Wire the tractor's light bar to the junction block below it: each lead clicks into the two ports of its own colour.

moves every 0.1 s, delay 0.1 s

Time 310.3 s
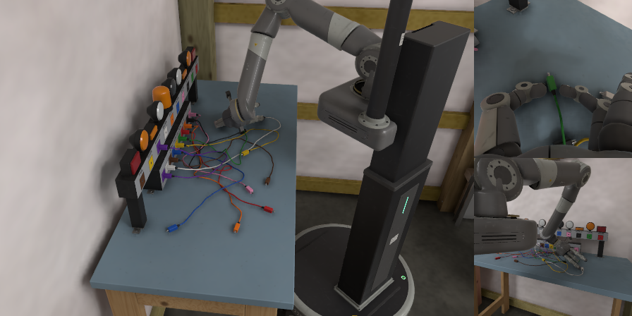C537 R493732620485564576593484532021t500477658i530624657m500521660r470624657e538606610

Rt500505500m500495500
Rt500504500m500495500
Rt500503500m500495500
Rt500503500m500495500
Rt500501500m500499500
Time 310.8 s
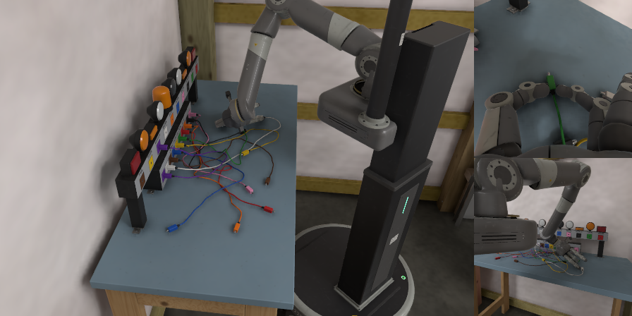C537 R493733620485564576593484532009t500482658i530624657m500514661r470624657e538606610

Rt500502498i500499501m500495497r500498502
Rt500506496i500495504m500490494r500493506
Rt500509494i500491507m500485491
Rt500506496i500492507m500491495r500492506
Rt500504498i500492506m500494498r500492506
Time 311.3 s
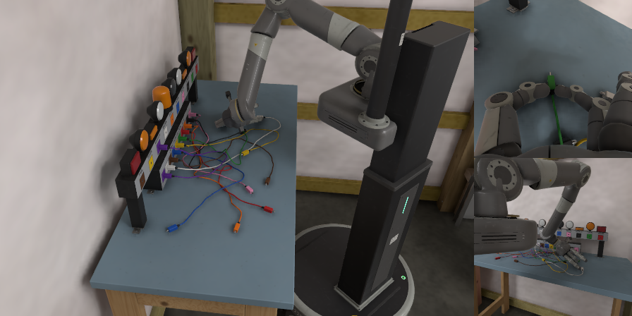C537 R493733620485564576593484532007t500482658i530617663m500513659r470619662e538606610

R500499500t500505497i500492506m500493497r500492506
R500496500t500507496i500492505m500491496r500492506
R499492500500498501500i500492505m500490495r500492505e505495503
R500486500500495501500t500508495i500492505m500488494r500492505e510489506
R500480501500493500500t500506497i500492505m500493497r500492505e513482505
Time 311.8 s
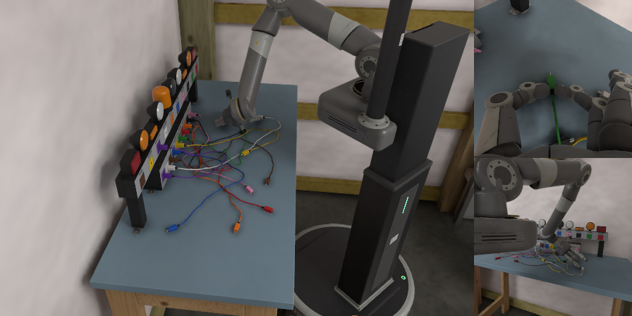C537 R493729620482564575592484535007t500482658i530606671m500512659r470608669e540603611

R500482501500493500500t500505497i500493504m500495498r500492505e512483504
R500487500500495500500i500496502r500492505e509488503
R500493500500497500500r500493504
Ri500498501
hold
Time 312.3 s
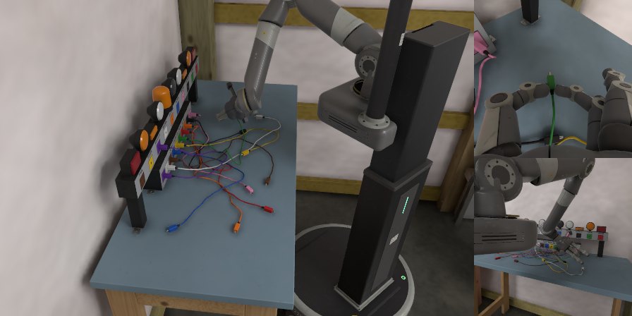C537 R493723620476564573589484543007t500482658i530599675m500513660r470598675e544597613

hold
hold
R498496503500498500500
R494490507500494500500
R490482512500489500500
R486475517500485500500i500499500m500494497
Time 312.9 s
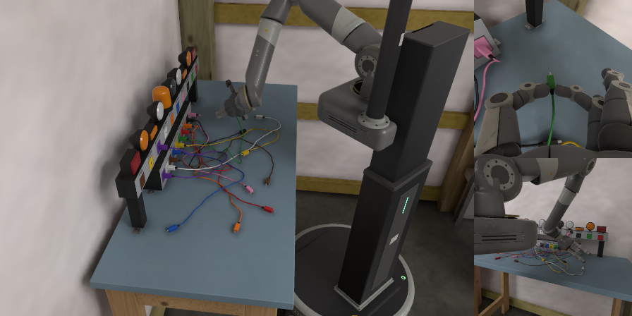C537 R490719623470564571585484551007t500482658i530598675m500513660r470598676e549593615

R481468522500481501500t500506496m500492496e541475518
R478463525500477501500t500507496m500491496e549472518
R476461527500475501500t500508495i500498500m500489494e552470514
R475461526500475500500t500509495i500498501m500488494e550473509
R475467524500476500500t500510494m500487493e542481507
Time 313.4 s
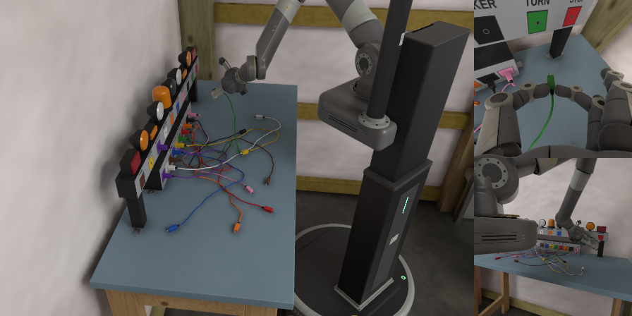C537 R477699636443563553557483581007t500482658i530595676m500512659r470597676e573579622

R475474521499478501500
R478484516499482501500t500511494m500486493
R481492510500486501500
R485498505500491501500
R491502502500495501500
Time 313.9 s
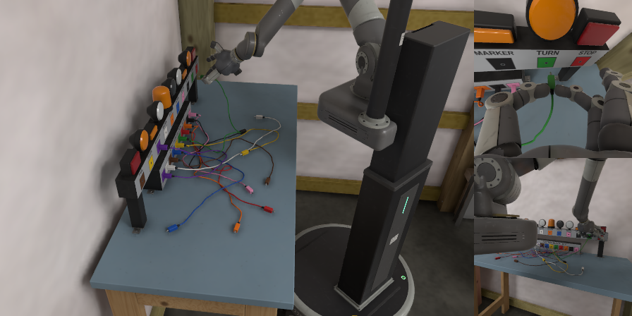C537 R465691643430563533530484594007t500483658i530595676m500513660r470597676e583577626

R496502501t500509494i500499500m500488494
Rt500506496m500492497r500499500
Rt500505497m500494498
hold
Rr500498500
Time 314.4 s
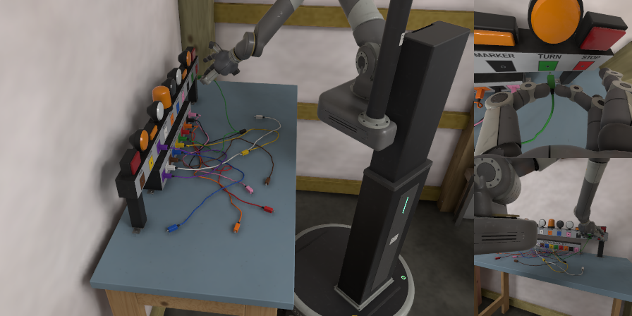C537 R464692643429562532529484594007t500483658i530594677m500513661r470596676e583579627

Rt500504498i500505498m500495498r500502499
Ri500508496r500506497
R498500500499499500500i500511495r500510495
R495500500i500510495r500510495
R493500500500499500500t500504497i500508495r500508495
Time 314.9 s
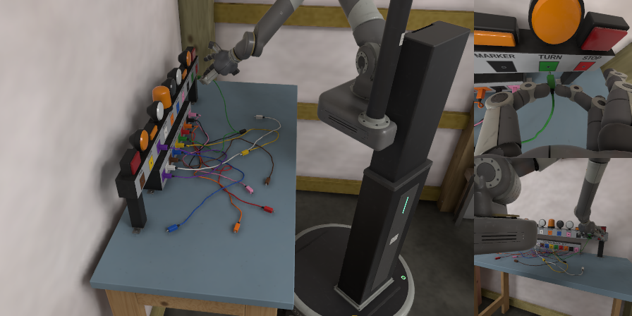C537 R463692643429563531528485595007t500483658i530604672m500513661r470604672e582579627

R492500499500498500500i500505496r500506497
R492501499501496504500
R493501501502496507500
R493501501502496508500i500502499r500501499
R490501500501496507500i500503499r500503498
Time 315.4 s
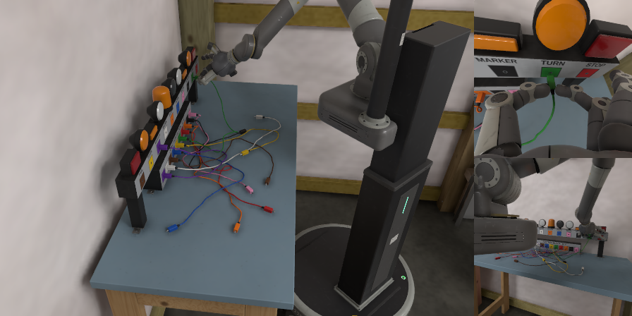C537 R460692643422556528523485596007t500483658i530609668m500513660r470610669e586587634

R489501499501497504500i500503498r500503497
R490500500i500503498
R489501499500499501500r500502498
R490501498i500503498r500503498
R491502499500499500500t500503499m500494499
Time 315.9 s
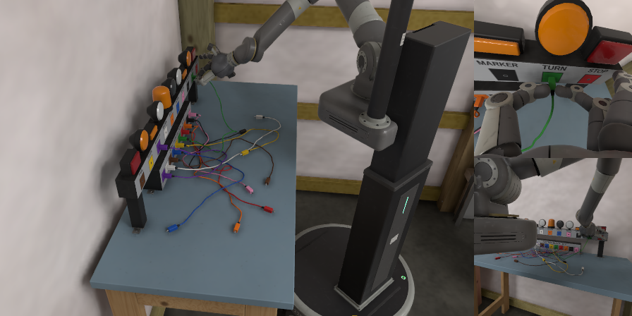C537 R458692643420553526522485596007t500483657i530613666m500514658r470614665e587592637

R491502499i500502499r500502499
Rm500494500
hold
R492501499m500494500r500499500
R496501499t500501500m500498500
R500500499t500499500m500501500r500501500
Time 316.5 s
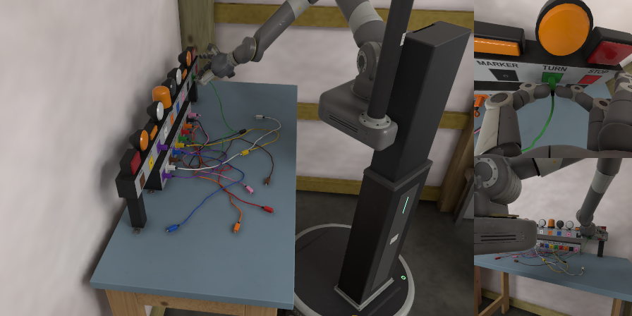C537 R457692643420553526521485597007t500483657i530615665m500514658r470615665e587591637

R501500499t500498500m500502500
Rt500496500m500503500
R503497500t500495500m500503500r500499501
R506494500500501500500m500503500
R511490499500503499500i500503498m500503501r500502498
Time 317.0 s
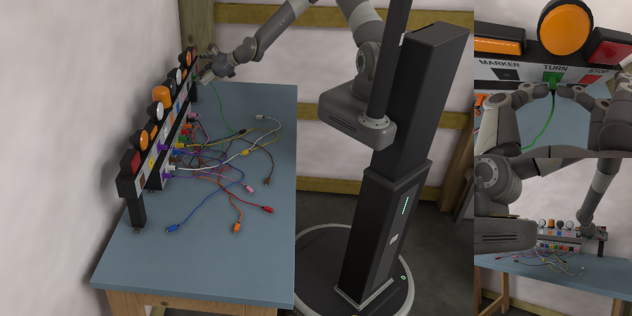C537 R458691643419553526521485597014t500479657i530615665m500517658r470616664e589590636

R516488497499507498500i500506495m500503501r500505496
R519489492499512498500t500499501i500507494m500502502r500506495
R520493487499517498500t500499501i500506495m500502501r500506494
R520502481499523497500t500499501m500501501r500504496
R520511477499528497500i500502498r500503497e459492476
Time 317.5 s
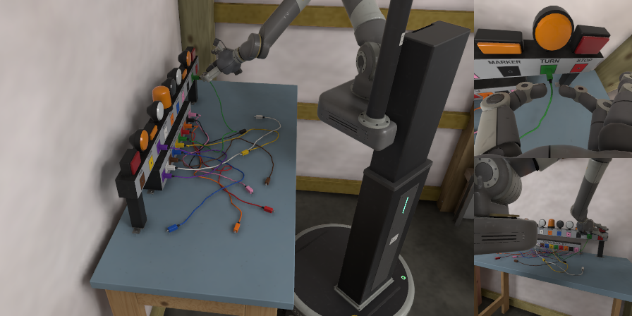C537 R469687639429556542541486590020t500477657i530623658m500520659r470621660e583577626

R519517475500530497500r500505496e451503478
R519520474500530497500i500500499
R518522473499531498500
R517523472499531498500i500503497r500501499
R516523472500530498500i500503497e447519468
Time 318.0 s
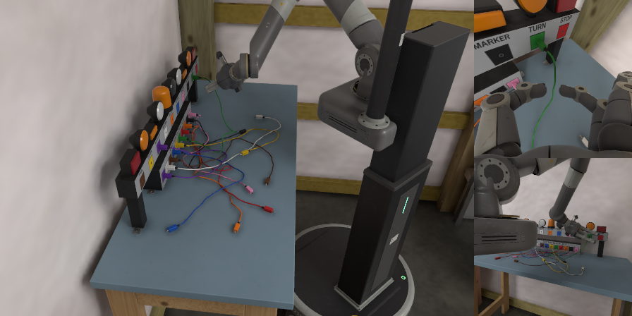C537 R480697626463560571582486555021t500477658i530620661m500521660r470625657e556582612

R516523473500531498500i500503497e451522467
R515523473499531498500i500503497e457523467
R514524473499530499500i500506494e463524468
R514524473499531499500e467525470
R514524474498531499500e472526474
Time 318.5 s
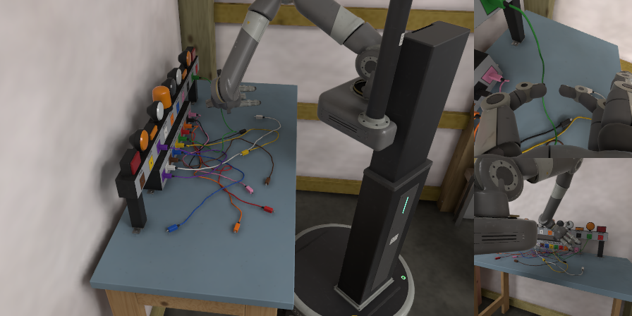C537 R490710612508561579599485502021t500477658i530618663m500521660r470624657e534594595

R514524474498530500500e477526479
R514523475499529500500e481525482
R511520479499525500500e485523487
R509517483499521500500
R507512488499514500500
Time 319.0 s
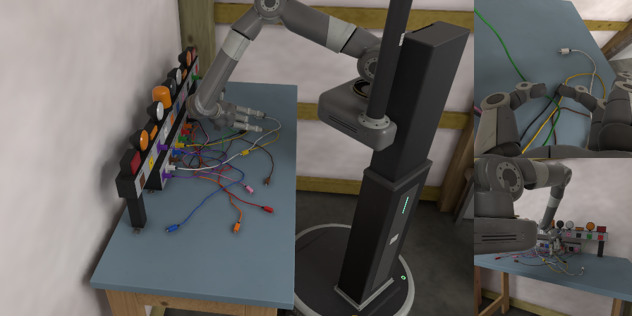C537 R497722598546563562586485452021t500477658i530619662m500521660r470624657e525607586

R504507493499509500500
R502503496
hold
hold
hold
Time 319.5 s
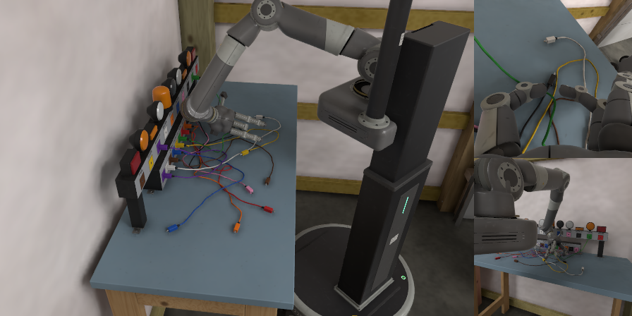C537 R499724595553563556580484442021t500477658i530619662m500521660r470624657e524609585

R502505503500502500500
R505510507500504500500
R506515509500504500500
R506517508500504500500
R504513505
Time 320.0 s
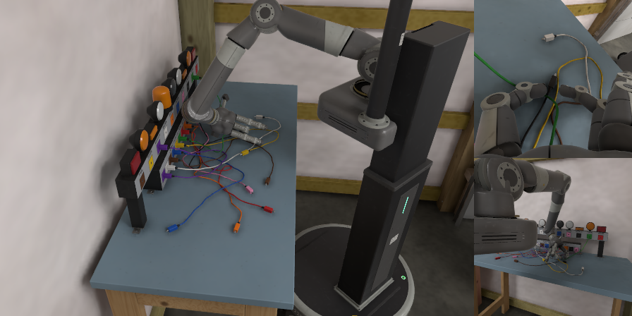C537 R502730598557563553576484437021t500477658i530619662m500521660r470624657e523613587

R502508502
R501504501
hold
Rt500499501
R501502500500500500500
Rt500503501m500496500
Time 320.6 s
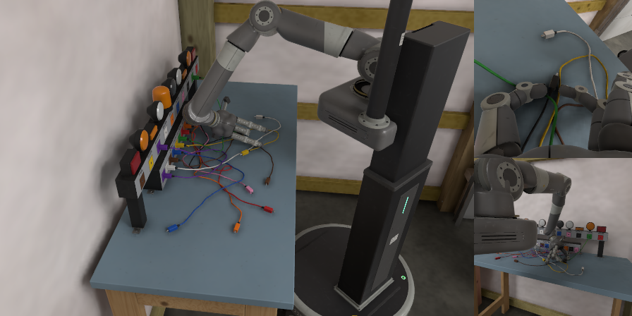C537 R502732599557564552576485437020t500477657i530619662m500521660r470625657e523614588

Rt500504501
Rm500495500
Rt500501500m500495500
Rt500499500m500495500
Rm500495500
Rm500495500
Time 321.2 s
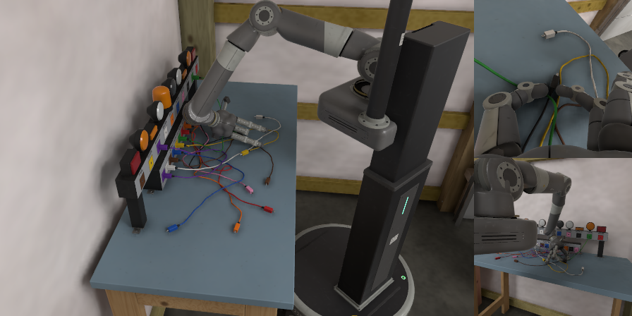C537 R502732599556564552576485437012t500479658i530619662m500514660r470625656e523614588

Rt500501500m500499499
Rt500504499i500504497m500496498r500497503
R501502500i500502498m500496498r500495504
Rt500504499i500501499m500496498r500495505
Rt500504499i500498501m500496498r500494505
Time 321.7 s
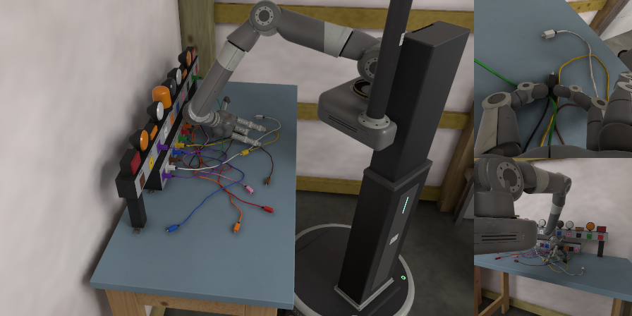C537 R502732599557564552576485437007t500480657i530620661m500510659r470624657e523614588

Rt500505499i500494504m500495498r500493506
Rt500506498i500493505m500494497
R501501500i500492505m500493497r500492506e501503504
R501498500500499500500t500507498i500494505m500492496r500492506e501500503
R501494501500498500500t500507497i500494504m500491495r500492506
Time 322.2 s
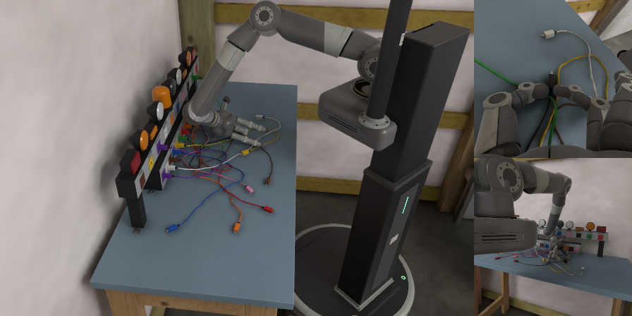C537 R502732599557564552576484437006t500481658i530612666m500510659r470621660e523614589

R501486500501495500500t500508497i500494504m500490495r500492506
R501480500501493500500t500508496m500489494r500492506
R501482500501493500500t500509496i500495503m500488494r500492505
R501487500500494500500t500509495i500495503m500487493r500492505
Ri500494503m500486492r500493504
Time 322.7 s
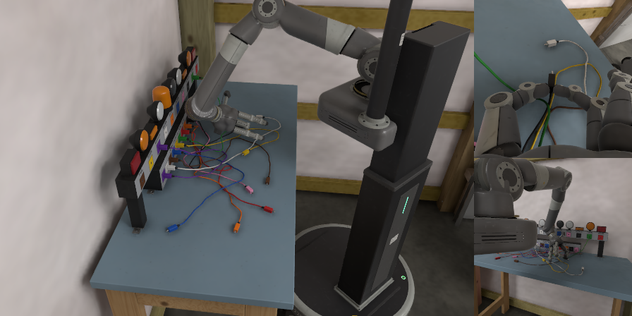C537 R502724599551564558582484445006t500482658i530605671m500511660r470609669e526606588

R500498500t500510494i500495503r500492505
Ri500495502m500485491r500492504
Rt500511494i500495502m500484491
Ri500496502r500496502
R500499501500499500500i500497501r500496502
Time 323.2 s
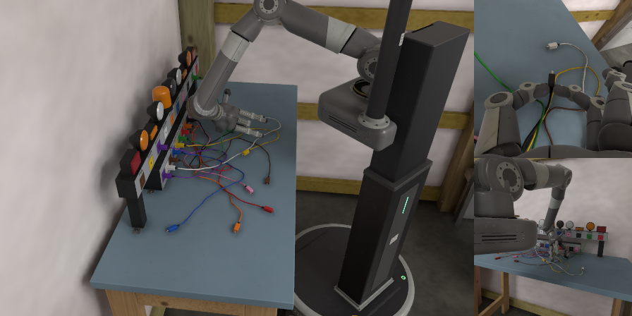C537 R502723599550564558583484446005t500482659i530597675m500510660r470598675e526605588

R498496502500496500500
R496493503500491500500e504494504
R493488506500484500500
R490483509500478500500
R488479510500474500500
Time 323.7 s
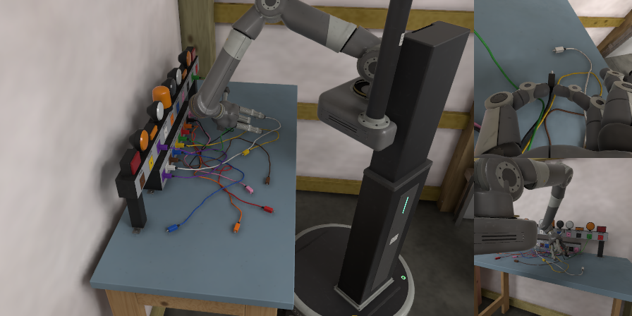C537 R499719601538564567591484463005t500482659i530595676m500510660r470595676e529599590

R486478511500472500500e518478514
R485479513500471500500e521480519
R485481513500470500500e523480521
R484482512500470500500e525481523
R483482512500471501500e529483526
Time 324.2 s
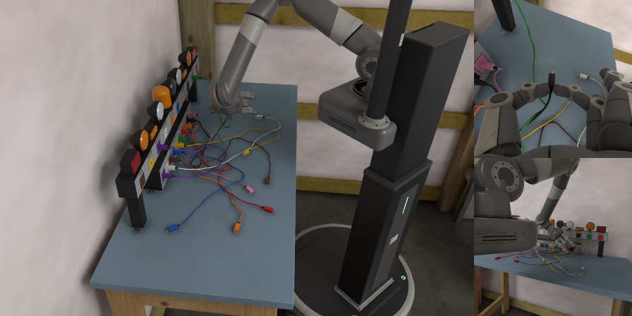C537 R490708608497564577597484517005t500482659i530595676m500510660r470595676e541588600

R483483513500471501500e533485529
R483483513500470500500e538486531
R483483513500470500500e543488532
R483483514499470501500e548489532
R483483514499470501500e550490530
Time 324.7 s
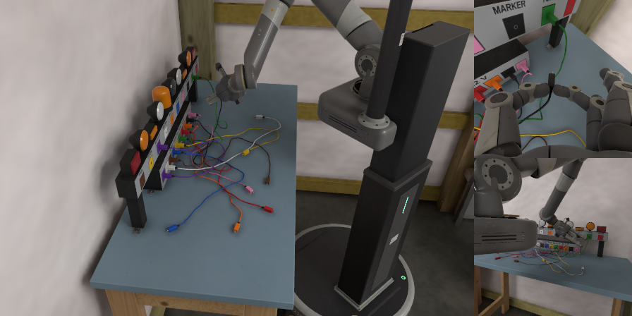C537 R479698614456564563573483567005t500482659i530595676m500510660r470595676e562580616

R483484514499471500500e549492526
R481486513499472500500
R480488512499473501500
R480494510499477501500
R481500508499483501500
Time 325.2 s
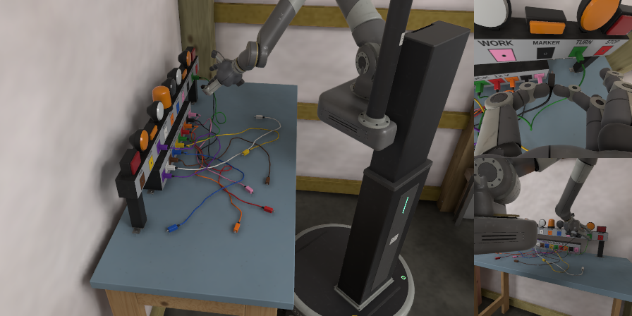C537 R468690620430564533529483594005t500482659i530595676m500510660r470595676e582578627

R485503505499490501500
R490504504500495501500
R495502502500498500500
hold
hold
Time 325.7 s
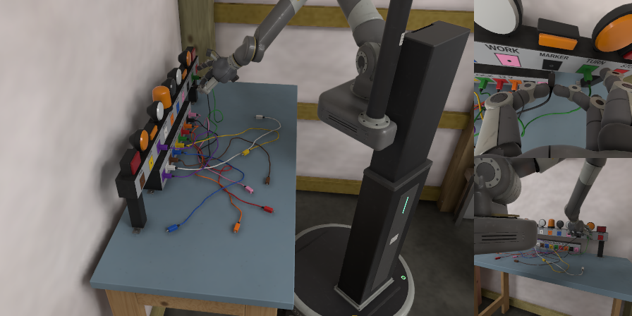C537 R462691621426564522515483597005t500482659i530595676m500510660r470595676e583581629

hold
hold
hold
hold
R497501501499499501500
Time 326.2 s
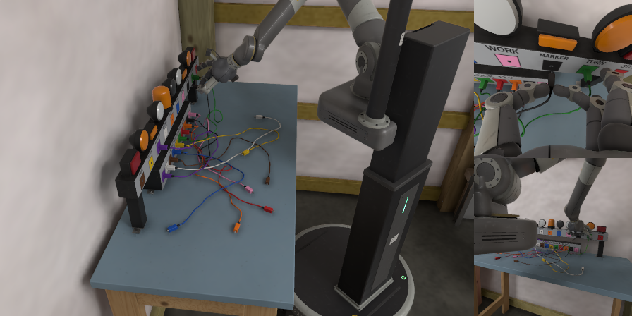C537 R462691621426564522515484597005t500482659i530595676m500510660r470595676e583581629

R494501501499498502500
R492501502500499502500
R492501501500499504500
R494501500501498507500
R497501501502498510500
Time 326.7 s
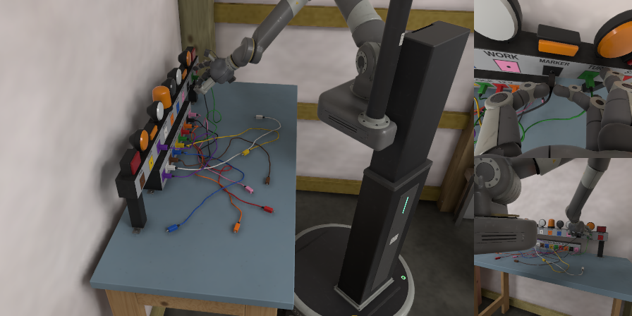C537 R458692621422559520513485598005t500482659i530595676m500510660r470595676e584589634

R498500501501499508500
hold
hold
hold
R496500501t500513492m500481488
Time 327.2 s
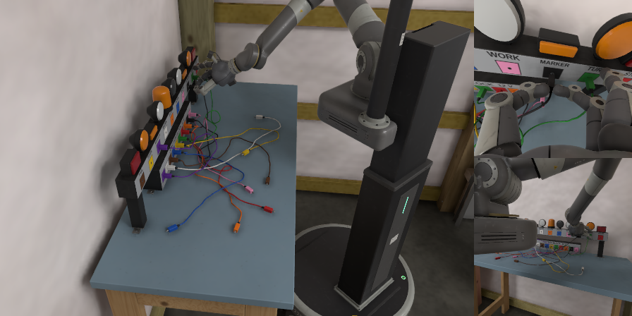C537 R458692622418553520514485598005t500482659i530595676m500510661r470595676e587596639

R494501501500501500500t500515491m500478486
R491501501500502500500
R488501501500502500500
R489502501t500516491
R489502501
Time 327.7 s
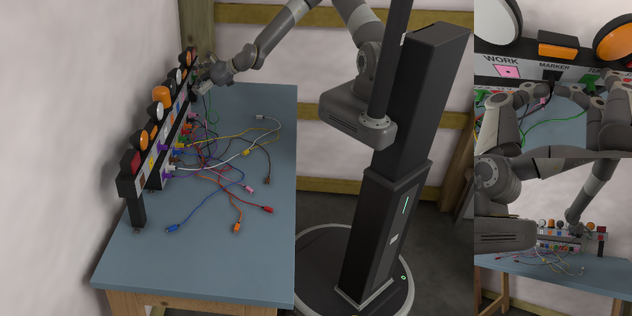C537 R456692622418553522516485598006t500482658i530595676m500511660r470595676e585596638

R489502501500501500500
R489502502
hold
hold
R494501501t500513493i500501500m500479488r500502499
R499500501t500506496i500510496m500491493r500514493
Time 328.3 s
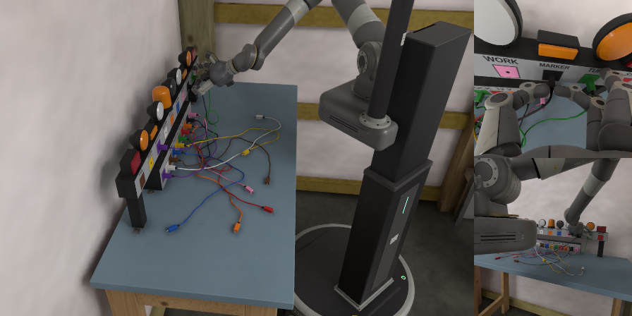C537 R456692622418553522517485597006t500482658i530595676m500511660r470595676e584596638

R500500501t500498499i500520489m500504498r500520488
Rt500495500i500523486m500510500r500520487
R504497501t500494501i500518488m500511501r500515489
R509493500t500494501i500513490m500508501r500512490e509494499
R515488498500500499500t500498500i500507494m500503500e513485496
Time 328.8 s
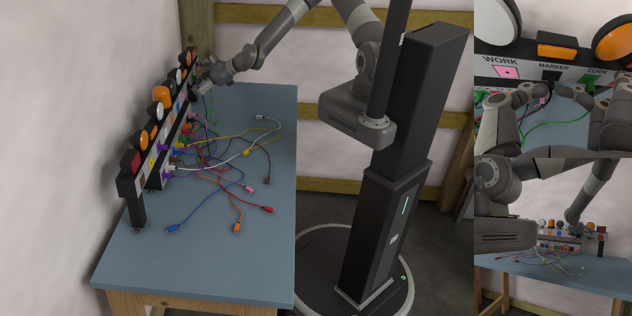C537 R457691622418553522517485597018t500478658i530620661m500520660r470618662e587594638

R520485497500501498500e514477491
R527491495501502497500e515478491
R533502493501503496500e513486494
R536516495502505497500
R538528498503505499500
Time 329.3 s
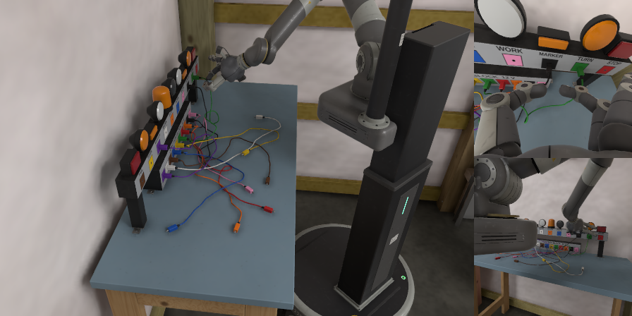C537 R472688620422557526520483596021t500477658i530624657m500521660r470624657e594587636

R537536500503504500500
R535540504
R535539508
R536537510
R540533511499498500500
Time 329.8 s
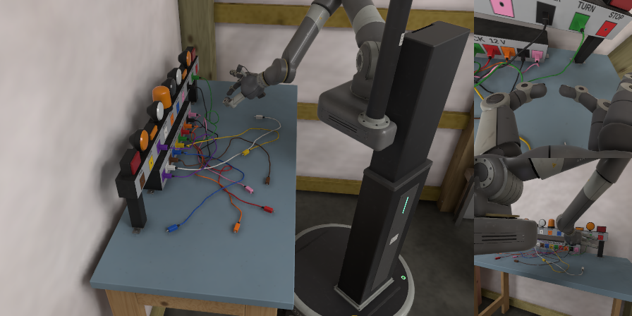C537 R492708622423556532525480595021t500477658i530624657m500521660r470624657e604605646

R543528511498497500500
R547522511498498498500
R548518509497498497500
R546515506496497496500
R543512505497498496500
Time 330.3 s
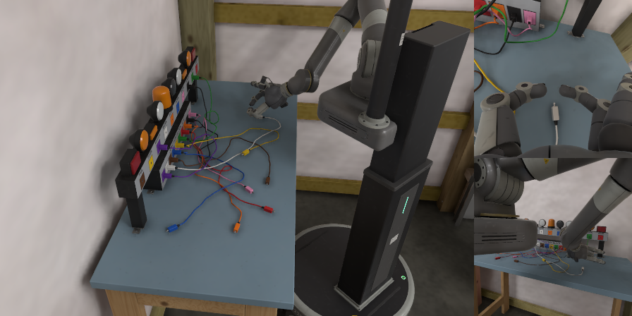C537 R517722628424559526520483596021t500477658i530624657m500521660r470624657e629608645

R532508504498499497500
R519504502498499497500
R508502501
hold
hold
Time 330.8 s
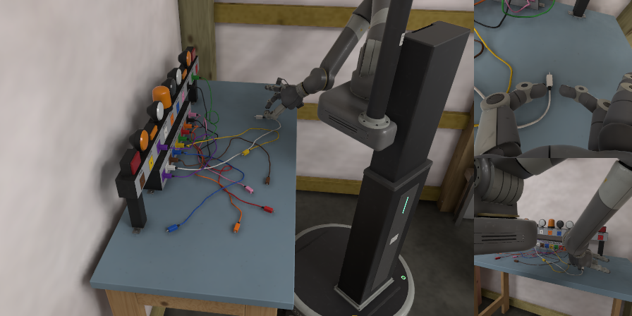C537 R530725629426563523517485597021t500477658i530624657m500521660r470624657e637605643

hold
R497504501
R495509501
R493513501501499500500
R493515501
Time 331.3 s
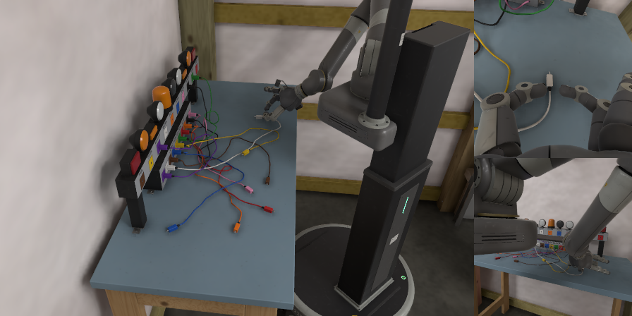C537 R528729629426563523517484597021t500477658i530624657m500521660r470624657e634609645

R495512501
R497508500
hold
hold
hold
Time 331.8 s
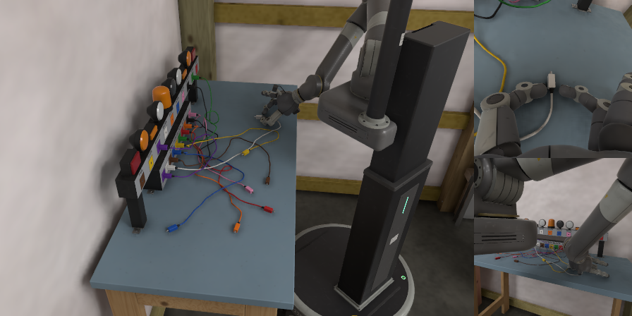C537 R526733630426563523516484597021t500477658i530624657m500521660r470624657e633614646

Rt500505500m500496500
Rt500506500m500495500
hold
Rt500504500m500495500
Rt500503500m500495500
Rt500503500
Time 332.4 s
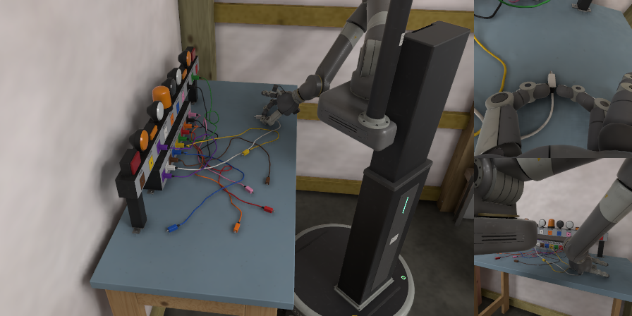C537 R526732630426563523516484597008t500483658i530624657m500515660r470624657e633613646

Rt500503500m500495500
Rt500500499m500498499r500500501
Rt500503497i500497502m500492495r500498502
Rt500507495i500493506m500487492r500493506
Rt500508495i500490508m500486491r500491507
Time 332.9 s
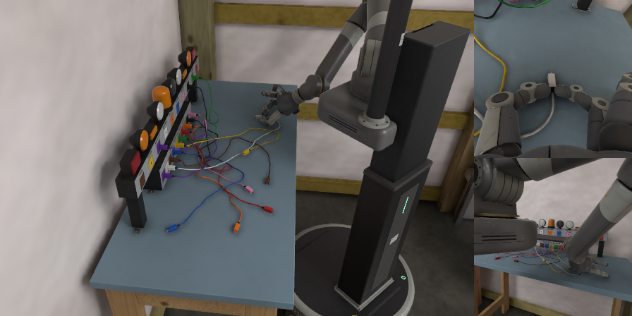C537 R526732630426563523516484597006t500483658i530620662m500513660r470621661e633613646

R500497500t500510495i500492506m500485492r500491507
R500492499i500494504r500493505
R499485499500498500500i500497502r500495504
R500480500500497500500m500485491
R500482500500497500500
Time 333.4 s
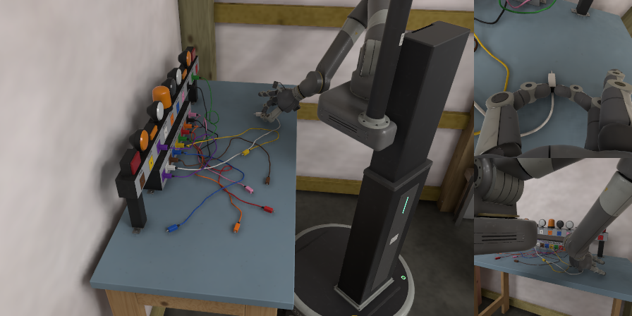C537 R526726629426563521514484598006t500484658i530606672m500513660r470607671e633606644

R500488500
R499494500500499500500
R500498500
Ri500502498r500500499
hold
